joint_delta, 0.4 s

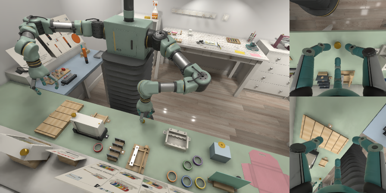R joints 101 61 -103 106 -119 101 14, 474 -350 189, 4 -1 -100, -100 1 -4, 85, tips 0 -51 147, 44 25 147, -43 25 146. L joints 70 53 -90 125 -140 101 162, 382 236 59, 0 0 -100, -50 87 0, 44, tips 0 30 147, 26 -15 147, -26 -15 147. Torso joints 413. Base. Camera 911 360 742, -71 -17 -68, -29 95 6

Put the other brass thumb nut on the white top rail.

R501501500501500501500500t500500500i500500500m500500500 L478496491484485476504501t500500500i500500500m500499500 B500500500
